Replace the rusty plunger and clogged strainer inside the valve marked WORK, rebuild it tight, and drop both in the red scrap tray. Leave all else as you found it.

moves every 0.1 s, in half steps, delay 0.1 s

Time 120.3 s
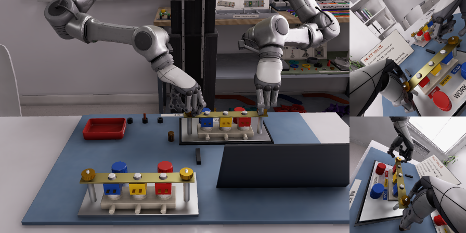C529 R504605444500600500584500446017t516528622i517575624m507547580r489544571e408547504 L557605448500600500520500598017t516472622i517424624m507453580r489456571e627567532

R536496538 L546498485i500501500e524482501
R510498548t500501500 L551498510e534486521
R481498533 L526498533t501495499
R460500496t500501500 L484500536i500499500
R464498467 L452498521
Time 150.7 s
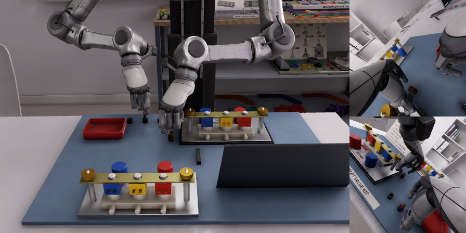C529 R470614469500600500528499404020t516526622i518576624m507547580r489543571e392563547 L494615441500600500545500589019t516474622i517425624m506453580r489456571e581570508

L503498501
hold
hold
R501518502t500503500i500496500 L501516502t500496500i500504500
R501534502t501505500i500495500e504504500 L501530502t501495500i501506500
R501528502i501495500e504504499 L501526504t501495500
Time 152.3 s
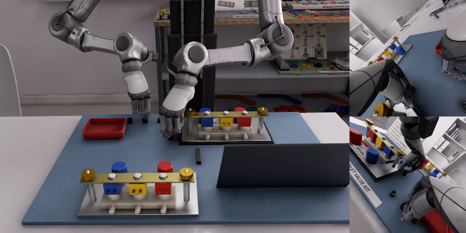C529 R471619469500600500528500404000t518539623i519560625m507547580r489543571e393564547 L494618441500600500545500589005t517466622i519435624m507453577r489456568e581571509

Rt501505497i501495496m500500497r500500497 L501456504
Rt500505497 L499462509500498500500m500500497r500499497e501490487
R501494502t500506498i501493497m500500496r500500497 L497462514
R501472502i501494498m500500497r500500497 L495466519500496500500m500499498r500499498
R498450501m500500497r500500497 L492468524500494500500
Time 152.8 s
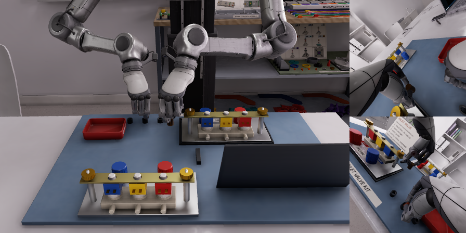C529 R471619469500600500528500404000t518540622i519559624m507547577r489543569e393564547 L493606442500600500544500590005t517465622i519435624m507453572r489455564e582569506

R477442490m500500497r500500497 L490472530500494500500
R451448478m500500497r500501497 L491476531500494500500
R425468467 L489480532500492500500
R410486460m500501498r500501498 L487480533500492500500
R402498456 L488480535502494499500
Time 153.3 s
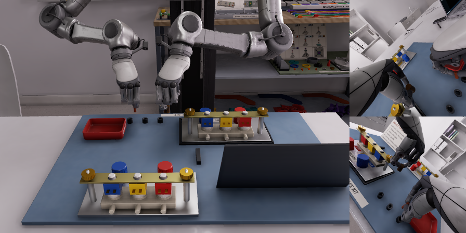C529 R461608464500600500528499404000t518540622i519559624m507547572r489544564e385555545 L491600449500600499539501592005t517465622i519435624m507452571r489455563e579570508

R402498458 L488480535502494499500
R410504462 L489482532500494500500
R425512467 L490484530500494500500
R456528481 L494486524500494500500
R485542495e507510497 L495488519500496500500
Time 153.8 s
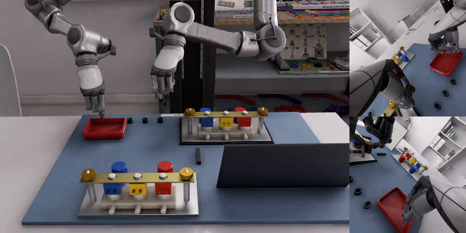C529 R438609454500600500528500404000t518540622i519559624m507548571r489545563e376543547 L487595457500600500533500594005t517465622i519435624m507452571r489455563e575572511

R501542504e514520497 L497492514
R503530503e513518499 L500494511500498500500
R503516503e508512499
Re505506496
hold
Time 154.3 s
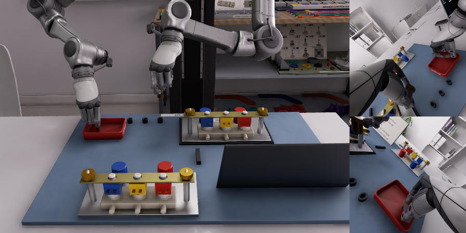C529 R436618453500600500528500404000t518540622i519559624m507548571r489545563e378546547 L486594460500600500531500595005t517465622i519435624m507452571r489455563e573573512

hold
R501498502t500504499i500495498m500500499r500501500
Rt500501499i500498499m500500499
Rt500499500i500501500m500500501r500499500
Rm500500501r500499500
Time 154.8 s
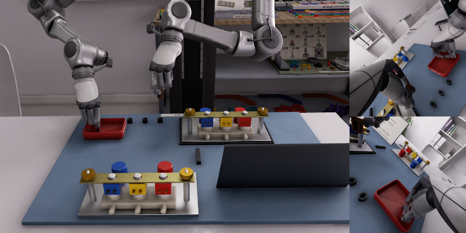C529 R435618453500600500528500404000t518539623i519560625m507548571r489545563e378546547 L486594460500600500531500595005t517465622i519435624m507452571r489455563e573573512

Rt500499500i500501500
R503492501i500501500
R503472501t500497500i500503500
R501450502t499494500i499507499m500500502r500500502 L496500501
R495430510t499492500i499509499m500499505r500499505 L478508498t500495498m500500499r500499499e479492491
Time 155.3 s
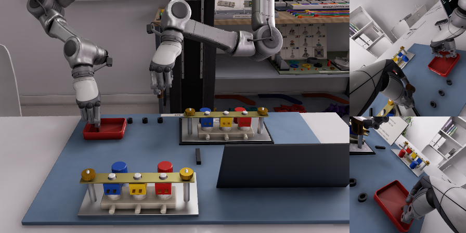C529 R435616453500600500528500404002t517537623i519562625m507548572r489544563e377545547 L486594460500600500531500595005t517465622i519435624m507452571r489455563e573573512

R485422521t499495499m499500506r500499506 L452516493e459488488
R468430538t500498500m499499506r500500505 L422526487e433484487
R451450555r500500504 L402534484e417476485
R440464566m500500502 L393538483e416456466
R437472571 L395538483e423436450
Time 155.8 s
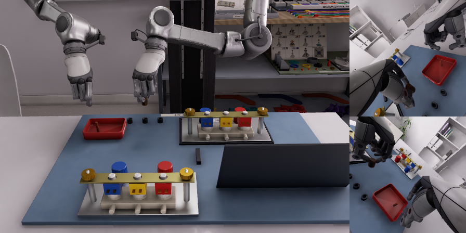C529 R429600460500600499528499404012t516531622i518571624m506547579r489544570e368531553 L471600457500600500531500595005t517465622i519435624m507452571r489454562e561570509

R439474571 L405540483e428428446
R442476567m500500501 L419542484e430432458
R454480554503500501500 L453548490e454454475
R470486539 L484550498e478476487
R485492521 L503544501e493490494
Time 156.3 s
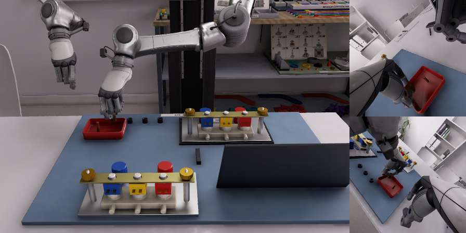C529 R414594476500600500528500404012t516531622i518571624m507547580r489543571e361510569 L449611453501600500531500595005t517465622i519435624m507452570r489454562e543555499

L504530500e494494496
L503516501
L501504502500500500500
hold
hold
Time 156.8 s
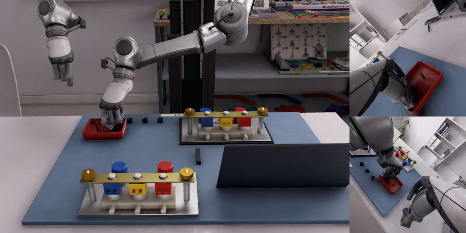C529 R412593479500600500528500404012t516531622i518571624m507547580r489543571e361506571 L449619452500600500531500595005t517465622i519435624m507452570r489454562e543553498

L503500501t500496499i500504499e496494495
Lt500499500i500501500e495490493
Lt500501500i500499500
hold
L501496504t500501500e496492495
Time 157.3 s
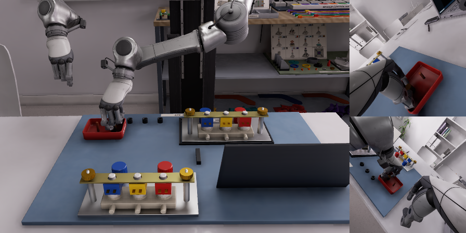C529 R412593479500600500528500404012t516531622i518571624m507547580r489543571e360506571 L449619452500600500531500595006t517466622i518434624m507452570r489454562e543552497

L501490504t500501500i500499500e497482486
L503468501t500503500i500497500e501462470
L503444501t499507500i499492499m500500503r500501503e506440455
L513422506t499506500i499494499m500501506r500501505e516420440
L527410513t499503500m500500507r500501506e532428445
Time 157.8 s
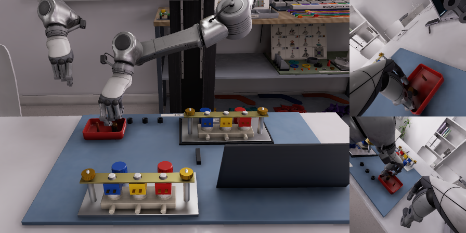C529 R411593479500600500528500404012t516531622i518571624m507547580r489543571e360506571 L449613452500600500531500595012t516469622i518430624m507452571r489454563e544545491

L554416522i500499500m500500506r500501505e557452454
L574432531r500501504e577474466
L590444538m500500502e586484473
L594450539e587486481
L594452539m500500501e587486486
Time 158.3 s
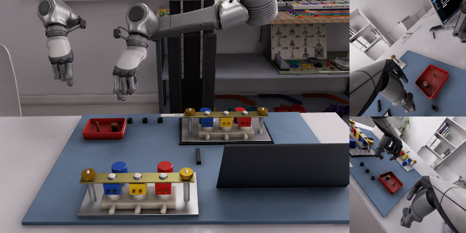C529 R412593479500600500528500404012t516531622i518571624m507547580r489543571e360506571 L463595458499600499531501595017t516473622i518426623m507453579r489456571e560534480

L590456538e582486490
L575464533e566488494
L556472523
L531484514
hold
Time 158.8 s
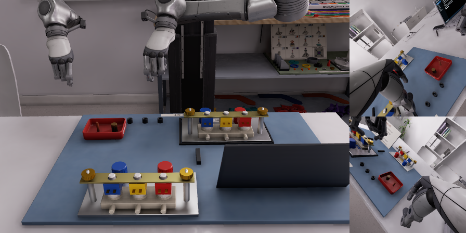C529 R412593479500600500528500404012t516531622i518571624m507547580r489543571e360506571 L483585466499600499531501595017t516472622i518426623m507453580r489456571e580531478

hold
hold
hold
hold
hold
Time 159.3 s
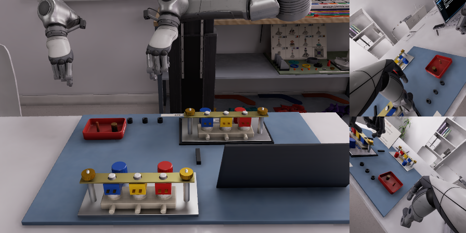C529 R411593479500600500528500404012t516531622i518571624m507547580r489543571e360506571 L484584467500600500531500595017t516472622i518426623m507453580r489456571e580531478

L503498501
hold
hold
hold
hold
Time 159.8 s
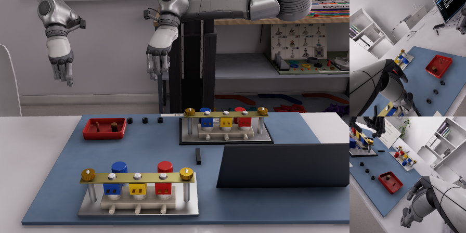C529 R412593479500600500528500404012t516531622i518571624m507547580r489543571e360506571 L484584467500600500531500595017t516472622i518426623m507453580r489456571e580531478

done
